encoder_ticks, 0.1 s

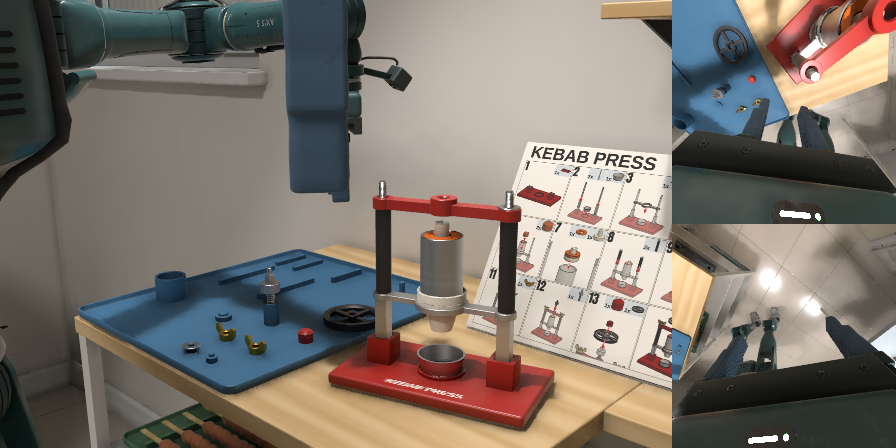R joints -19 122 32 112 -58 87 -144, 378 -325 384, 0 0 -100, 0 -100 0, 110. L joints 91 64 -89 116 -89 92 58, 404 272 244, 1 0 -100, 9 -100 0, 40. Torso joints 482. Base. Camera 376 -652 425, 3 97 -24, 100 -3 -2
1829,3438,2416,3321,1383,3040,405,110,3086,2773,1041,3371,1040,3093,2707,40,482,0,0,2048

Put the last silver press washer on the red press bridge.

1828,3437,2416,3322,1381,3039,405,110,3029,2866,1015,3463,983,3042,2712,40,482,0,0,2048
